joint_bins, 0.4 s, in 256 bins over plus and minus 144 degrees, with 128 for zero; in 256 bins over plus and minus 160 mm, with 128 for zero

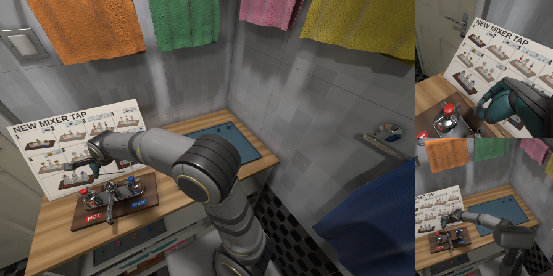R joints -27 16 8 98 0 27 34, 475 322 138, -12 37 -92, 99 14 -7, 2, tips 13 29 104, 13 50 105, 5 38 53. Torso joints 467. Base. Camera 13 123 623, 65 -32 -69, -45 -90 0

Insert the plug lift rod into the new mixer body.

148 131 143 129 157 131 98 0 128 128 128 128 128 128 128 128 128 128 128 128 128
